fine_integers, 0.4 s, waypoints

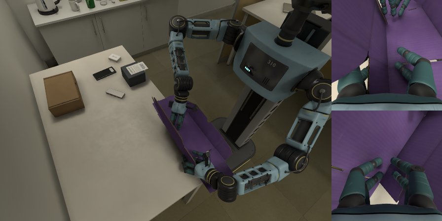R 503 -68 840, 34 34 -87, 71 52 48, 16, tips 19 -16 131, 19 16 131, -19 20 132, -19 -16 131. L 547 105 833, 2 -85 -53, -97 11 -21, 43, tips 19 30 131, 19 -30 131, -19 -30 131, -19 27 129. Base. Camera 826 298 1618, -34 -49 -80, -84 54 3
50337,-6755,83990,12840,25963,7122,1562,1863,-1617,13115,1857,1565,13090,-1857,2027,13227,-1857,-1647,13090,54658,10475,83306,14532,-18228,10288,4294,1857,2959,13104,1857,-2954,13065,-1857,-3019,13133,-1857,2662,12927,0,0,0

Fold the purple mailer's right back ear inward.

49023,-7646,84448,13118,26189,6983,1515,1863,-1610,13118,1857,1563,13065,-1857,1948,13243,-1857,-1659,13085,54367,10271,81911,14540,-18268,10324,3354,1857,2454,13004,1857,-2196,12982,-1857,-2206,12983,-1857,2860,13077,-5,-8,-1
